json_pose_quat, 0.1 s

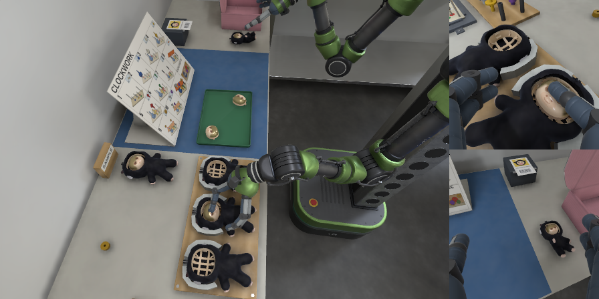R 570 -315 219, 77 -29 -57, -27 -96 13, 126, tips 0 -75 146, 12 74 147, -12 74 147. L 591 472 82, 44 71 -55, 80 -59 -13, 59, tips 0 37 145, 12 -38 147, -12 -38 147. Camera 544 691 775, 9 -53 -84, -99 -14 -1
{"right": {"position": [0.570, -0.315, 0.219], "rotation": [0.119, 0.882, -0.090, 0.446], "gripper": 0.126, "thumb": [0.000, -0.075, 0.146], "index": [0.012, 0.074, 0.147], "middle": [-0.012, 0.074, 0.147]}, "left": {"position": [0.591, 0.472, 0.082], "rotation": [0.265, -0.799, -0.367, -0.396], "gripper": 0.059, "thumb": [0.000, 0.037, 0.145], "index": [0.012, -0.038, 0.147], "middle": [-0.012, -0.038, 0.147]}}

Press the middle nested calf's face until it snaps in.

{"right": {"position": [0.571, -0.315, 0.219]}, "left": {"position": [0.591, 0.472, 0.075], "rotation": [0.268, -0.804, -0.363, -0.387], "gripper": 0.062, "thumb": [0.000, 0.040, 0.146]}}
